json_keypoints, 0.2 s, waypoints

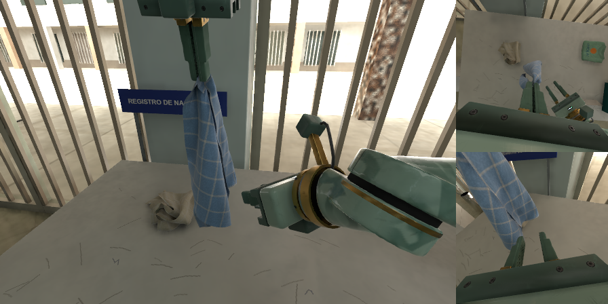R 533 3 223, 67 51 -54, 61 -79 0, 31. L 550 100 420, 34 0 -94, -13 -99 -5, 2. Base. Head 8 26. Camera 228 13 450, 89 13 -44, 14 -99 0
{"right": {"points": [452.4, -58.3, 287.9, 517.1, 23.4, 223.3, 548.0, -16.6, 223.3]}, "left": {"points": [509.4, 99.2, 532.7, 548.9, 88.8, 419.4, 551.8, 110.7, 420.5]}, "base": [0.0, 0.0, 0.000], "head": [0.140, 0.454]}

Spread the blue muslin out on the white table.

{"right": {"points": [456.1, -45.7, 284.5, 526.5, 31.6, 220.6, 554.7, -10.3, 220.8]}, "left": {"points": [509.3, 99.1, 532.8, 549.0, 89.7, 419.5, 551.5, 109.5, 420.5]}, "base": [0.0, 0.1, 0.000]}
